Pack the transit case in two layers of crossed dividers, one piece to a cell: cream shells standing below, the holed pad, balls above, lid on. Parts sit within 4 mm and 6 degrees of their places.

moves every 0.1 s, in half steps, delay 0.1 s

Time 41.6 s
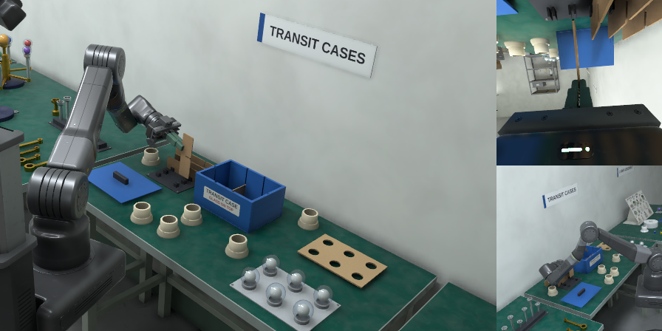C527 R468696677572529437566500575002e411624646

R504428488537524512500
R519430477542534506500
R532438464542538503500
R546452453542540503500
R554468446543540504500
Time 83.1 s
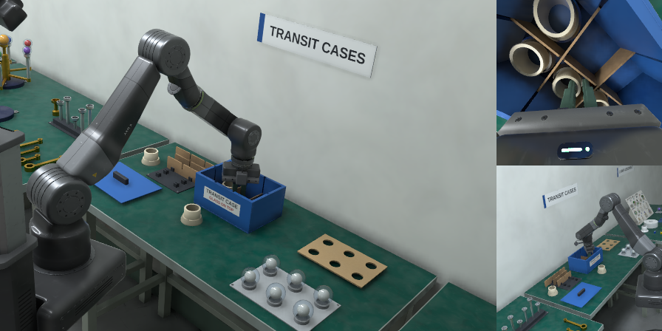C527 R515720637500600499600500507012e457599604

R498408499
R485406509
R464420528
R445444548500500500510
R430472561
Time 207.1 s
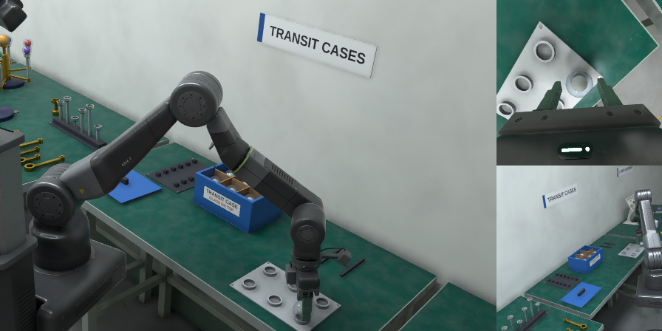C527 R557722519511599501507500400064e483605544

hold
R497498500501500498481
hold
hold
hold
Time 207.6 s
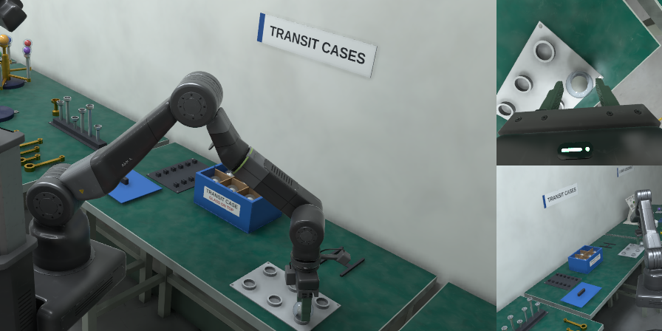C527 R557722519511599501507500400050e483605543

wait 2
R499494502500500500494
R497476513
R494458529
R488452560
R482456586
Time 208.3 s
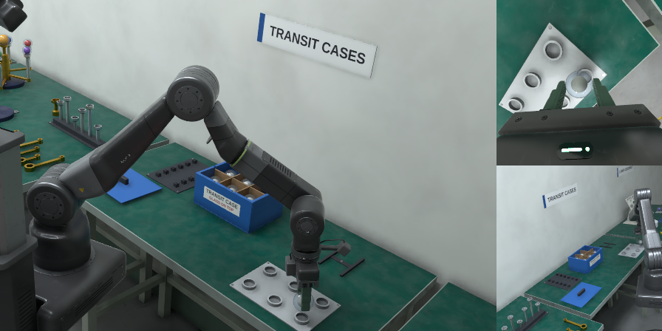C527 R556717524511599501507501400049e480602545

R479462602
R479466604
R479468604
R478468606500500500500
R478468606
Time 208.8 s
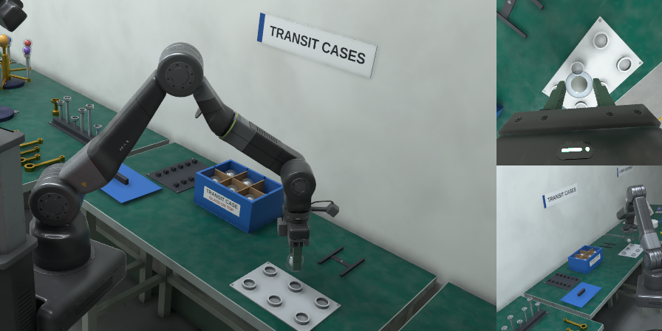C527 R551708551512599501507500400049e472594558

R480470607
R479472604
R478472606
R478472606
R478474606
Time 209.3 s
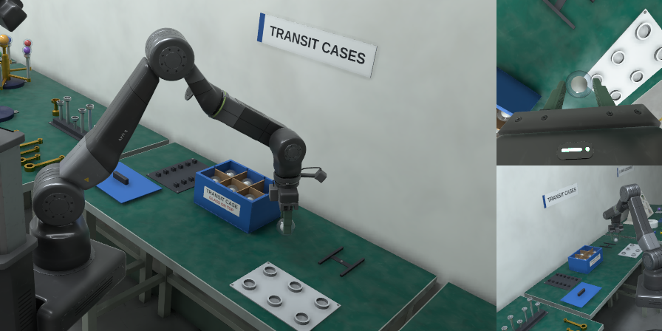C527 R546700579511599501507500400049e464590571

R480474607
R480474607
R478476606
R478478606
R478482606
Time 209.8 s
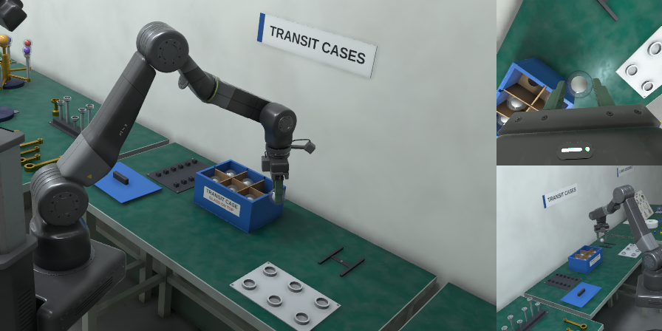C527 R541694608511599501507500400049e458590582

R478484606
R479490602
R481496590
R485506565
R490512541
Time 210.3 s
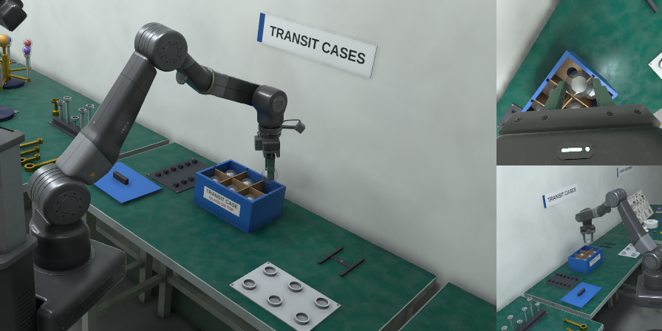C527 R536692635511599501507500400049e456593594

R495508519
hold
hold
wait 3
R498496496
hold
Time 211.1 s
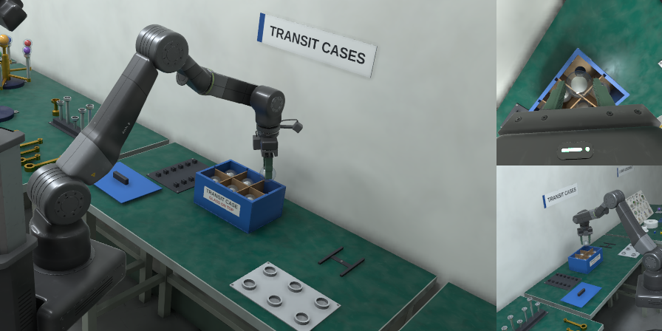C527 R536694639511599501507500400049e456595598

hold
hold
R496520499
R494542498
R496550499
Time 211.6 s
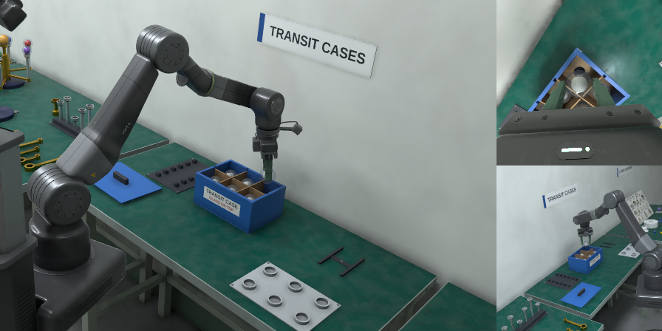C527 R535697638511599501507500400049e457595598

R496542499
R496538499
R498532499
R498526499
R498522499
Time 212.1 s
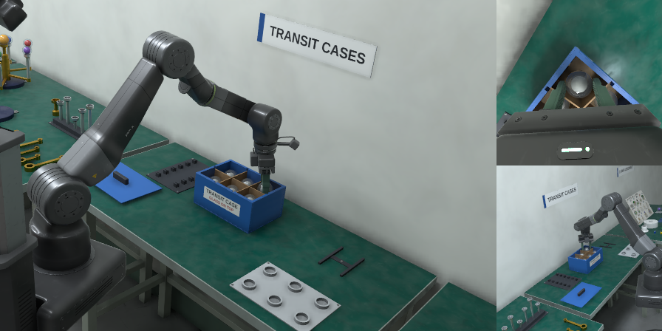C527 R535709638511599501507500400049e460599601

R498518499
R498512499
R498504499
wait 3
R497500497500500500510
R497500497500500500503
R497496497
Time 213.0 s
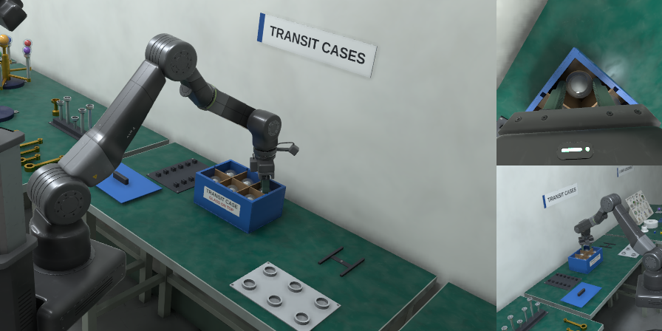C527 R535712638512599501507500400049e461601602

R496480499
R496460499
R497442500
R493434499500496500500
R465438508497476500500
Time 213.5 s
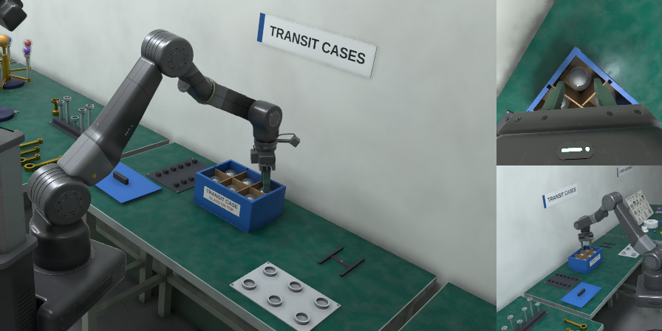C527 R535704638511599501507500400052e459598600

R432446517496454502500
R404466523496444502500
R392486525497440500478
R388500527497440500500
R388506527496440502500
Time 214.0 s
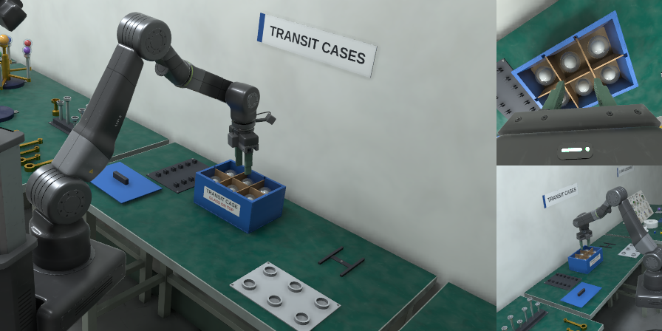C527 R514695643510599503550497413052e445588596

R389510526496440502500
R389512526497438503500
R387514524497438503500
R389516526496440502500
R389518526496440502500
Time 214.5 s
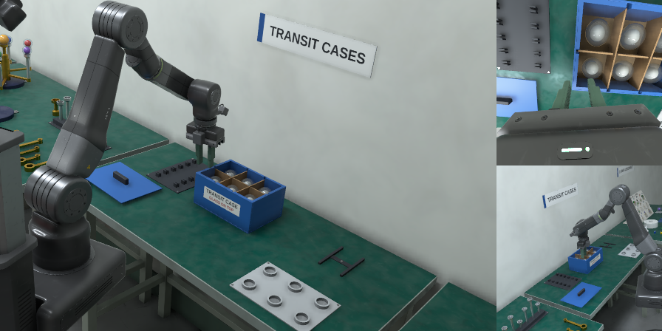C527 R484698651507600504589496454030e431583596

R389518526496440502500
R390520524496440502500
R392522525497440503500
R392522525497440503500
R390524524497440503500
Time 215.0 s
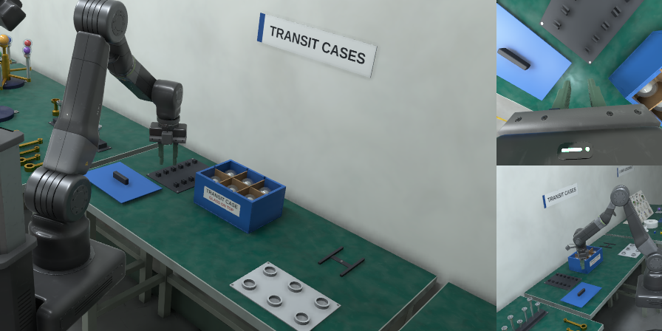C527 R455704658503600503600496509030e419581598

R391526523496440502500
R394528522496440502500
R400528522497442503500
R408528521497448503500
R431526516499460502500
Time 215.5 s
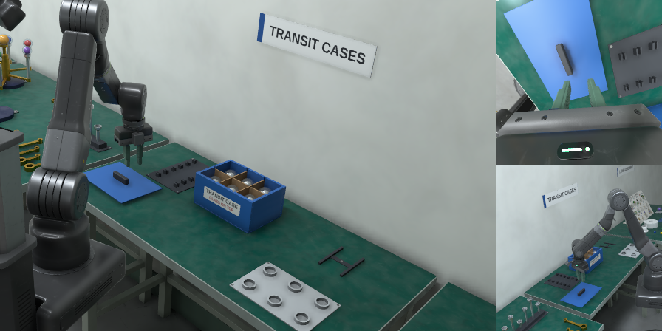C527 R427711664501600501580499560030e408583605

R456522510499472502500
R480512502499484502500
hold
hold
hold
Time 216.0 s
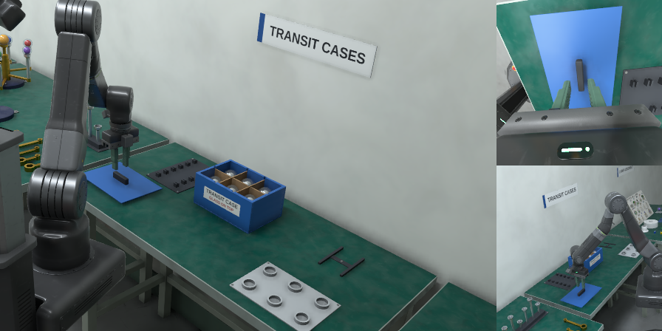C527 R419715667500600499568500573030e403586609

hold
R498498499
R500508500
R501528498
R503542500
R501544498
